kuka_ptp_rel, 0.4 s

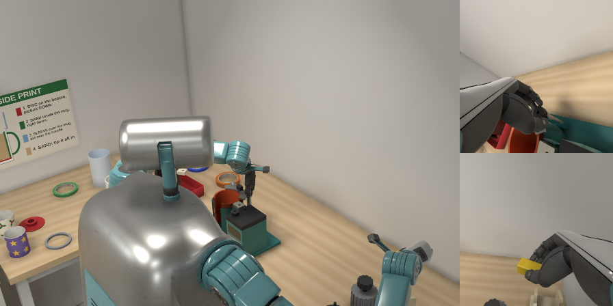R joints 25 61 -9 115 61 -52 55, 538 -301 241, 29 59 -76, 95 -26 17, 19, tips 14 29 124, 20 63 126, 4 63 125. L joints 82 53 -80 109 44 -98 98, 526 314 163, 1 0 -100, -70 -71 -1, 26, tips 15 -26 125, 24 -68 125, 7 -68 125. Torso joints 325. Base. Camera -453 -963 1172, 51 72 -47, 80 -60 -5

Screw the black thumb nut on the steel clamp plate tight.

R: PTP_REL {A1 -0.02, A2 0.00, A3 0.00, A4 0.05, A5 -0.05, A6 -0.01, A7 0.05}
R: GRIP(3.9)
R: SET_thumb({thumb_x 1.8, thumb_y 0.0, thumb_z -0.1})
L: PTP_REL {A1 0.08, A2 3.31, A3 -0.46, A4 2.05, A5 0.14, A6 6.61, A7 -8.00}
L: GRIP(8.1)
L: SET_thumb({thumb_x 0.5, thumb_y -1.3, thumb_z -0.5})
L: SET_index({index_x 0.1, index_y 0.9, index_z 0.2})
L: SET_middle({middle_x 0.1, middle_y 0.1, middle_z 0.4})
